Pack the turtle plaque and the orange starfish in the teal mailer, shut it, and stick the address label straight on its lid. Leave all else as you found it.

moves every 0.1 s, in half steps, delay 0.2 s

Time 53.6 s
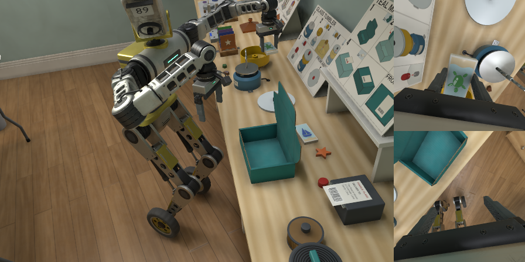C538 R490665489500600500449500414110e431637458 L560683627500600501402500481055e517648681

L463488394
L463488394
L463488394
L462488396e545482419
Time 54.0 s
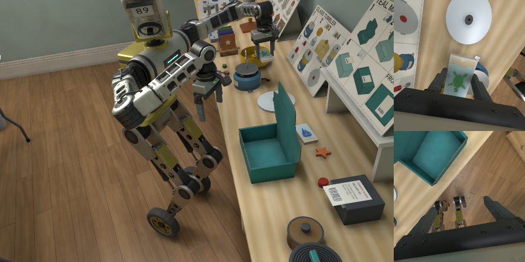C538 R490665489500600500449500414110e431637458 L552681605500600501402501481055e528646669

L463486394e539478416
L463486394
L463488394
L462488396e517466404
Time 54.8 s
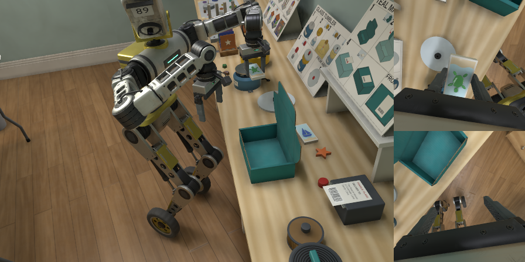C538 R490665489500600500449500414110e431637458 L536675561500600501402501481055e541636630

L428496566e496496551
L430500586e492498571
L431500587
L441500575
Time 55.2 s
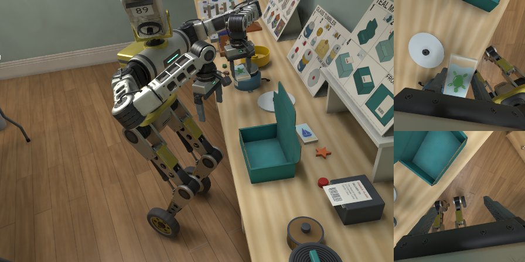C538 R490665489500600500449500414110e431637458 L520674564501600500402501481055e541634631

L456500558
L475500535
hold
hold
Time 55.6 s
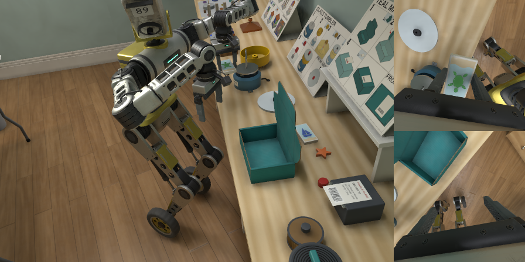C538 R490665489500600500449500414110e431637458 L508674579501600500402501481055e539633643

hold
L500500500 B499500498
B496500490
B492500478
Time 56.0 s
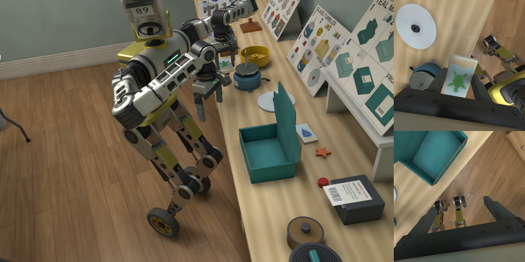C538 R490665489500600500449500414110e431637458 L507674581500600501402500481055e539633644

B488500466
R497500500 B484501456
L499500499 B480501446
R497500500 B477501438
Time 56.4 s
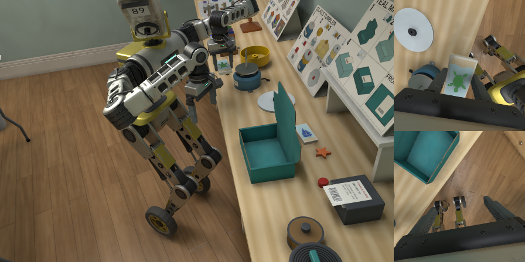C538 R482665487500600500444500417110e422637459 L504674578500600500401500487055e539633639

B475501431
R499500499 B473502426
B472503422
L500498500 B471503420
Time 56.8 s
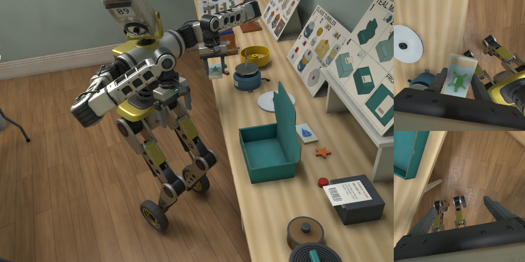C538 R457665485500600500430500428110e392637468 L494674570500600501400500504055e540633623

B471502420
B472502422
L500500500 B474502425
B475502431
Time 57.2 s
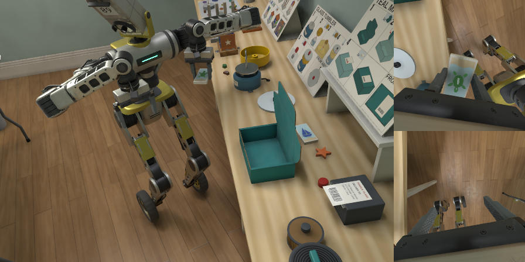C538 R423665488500600500416500446110e356637488 L480674562500600500404500527055e537633604

B477501438
B480501446
B484500455
B488500466
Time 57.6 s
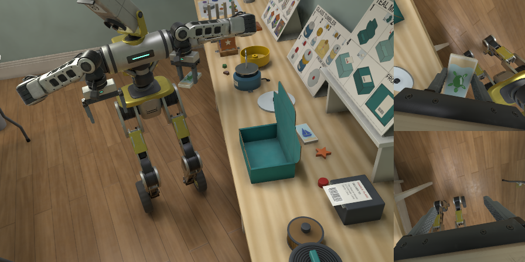C538 R395665498500600500406500465110e330637511 L466674559501600500412500547055e530633588

R501500499 L501500501 B492500477
B496500488
R504500499 L503500500 B503500496
B513500496
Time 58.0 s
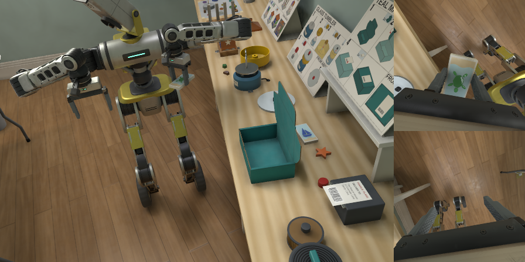C538 R381665505500600500403500475110e318637525 L458674558501600500417500556055e525633580

B524500492
R500502497 B535500488
B545500485
B554499482
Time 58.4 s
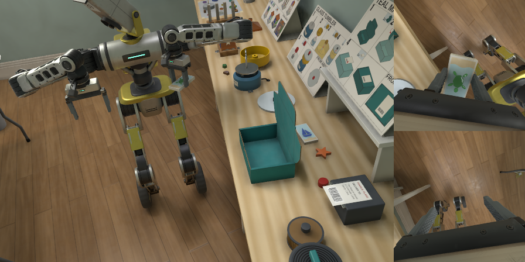C538 R381665501500600500403500477110e318637522 L459674553501600500418501557055e526633574

B560499479
B565498478
B567498477
B567498477
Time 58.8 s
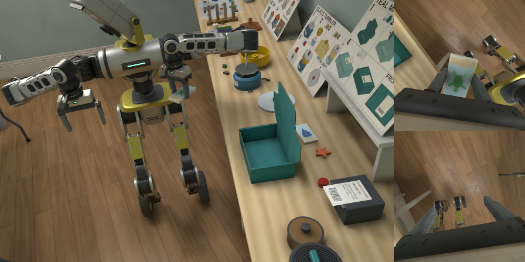C538 R380665481500600500402500482110e318637506 L460674529501600500421500562055e529633546

B565499477
B562499479
B556499481
R499500501 B548499483
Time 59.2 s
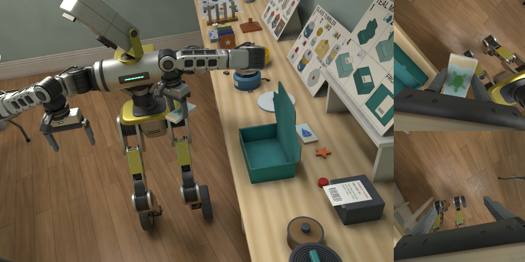C538 R377665455500600500401500489110e317637484 L460674497501600500426500567055e530633510

B539500486
R500498503 B529500490
B518500494
B507500498
